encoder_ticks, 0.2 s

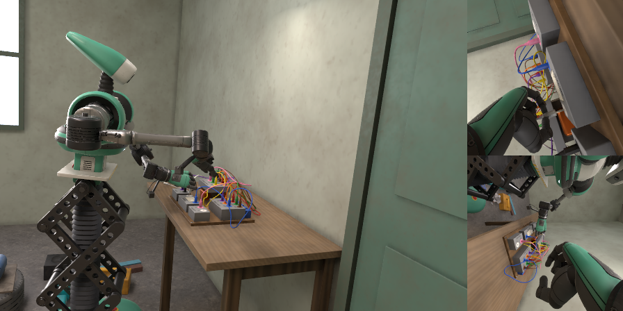R joints -37 87 39 97 -32 73 43, 437 -347 260, 61 40 -68, -46 88 11, 10, tips 17 30 106, 17 65 108, 6 43 74, -10 40 66, -21 39 60. L joints 35 32 -82 121 -39 -95 16, 415 95 96, 60 70 -38, -78 63 -6, 0, tips 18 -36 106, 21 -56 108, 6 -46 62, -10 -43 56, -22 -42 51. Torso joints 311. Base. Camera 263 -1630 545, 19 97 -16, 98 -18 9
1630,3033,2491,3154,1681,2876,2535,10,17,30,106,17,65,108,6,43,74,-10,40,66,-21,39,60,2442,2418,1112,3421,1599,968,2233,0,18,-36,106,21,-56,108,6,-46,62,-10,-43,56,-22,-42,51,311,0,0,2048

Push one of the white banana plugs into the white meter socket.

1630,3033,2491,3154,1681,2876,2535,10,17,29,106,17,65,107,6,44,74,-10,41,65,-21,39,59,2440,2417,1111,3415,1598,973,2237,0,20,-47,100,21,-45,101,6,-46,63,-10,-44,55,-22,-42,51,311,0,0,2048
